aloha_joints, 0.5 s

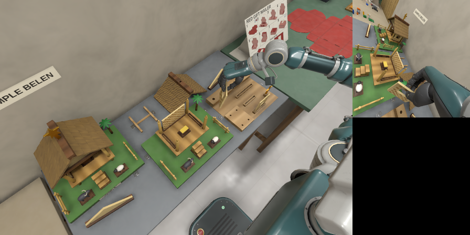R joints 70 89 -67 117 102 -50 -19, 467 -288 271, 11 6 -99, 74 66 12, 1, tips 15 37 124, 24 53 125, 6 53 125, -10 40 61, -20 39 54. Torso joints 741. Base. Camera 213 198 897, 39 -33 -86, -67 -74 -2
[1.230, 1.560, -1.175, 2.038, 1.787, -0.873, -0.334, 0.01, 0.015, 0.037, 0.124, 0.024, 0.053, 0.125, 0.006, 0.053, 0.125, -0.010, 0.040, 0.061, -0.020, 0.039, 0.054, 0.741, 0.000, 0.000, 0.000]

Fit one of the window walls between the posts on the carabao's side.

[1.349, 1.281, -1.219, 1.998, 1.869, -0.940, -0.483, 0.00, 0.017, 0.052, 0.119, 0.021, 0.046, 0.122, 0.005, 0.045, 0.121, -0.010, 0.040, 0.061, -0.020, 0.038, 0.054, 0.741, 0.000, 0.000, 0.000]
